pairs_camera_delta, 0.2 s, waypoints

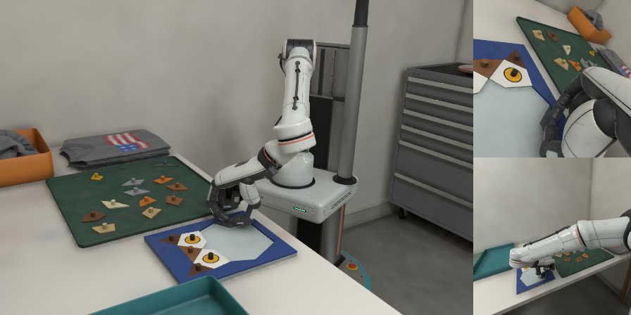R -15 168 1168, -7 93 37, -92 -20 33, 0, tips 24 51 154, 26 80 157, 9 64 91, -14 59 82, -31 58 74. Base. Camera 575, 1 -94 -35

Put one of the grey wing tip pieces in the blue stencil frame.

position x=+1 y=+0 z=+4 rotation rx=-0.1 ry=-0.1 rz=+0.0 thumb thumb_x=+0 thumb_y=+2 thumb_z=-1 index index_x=+0 index_y=-2 index_z=-2 middle middle_x=+0 middle_y=+0 middle_z=+0 ring ring_x=+0 ring_y=-1 ring_z=+1 little little_x=+1 little_y=+0 little_z=+1 | base forward=+0 left=+0 turn_left=+0.0
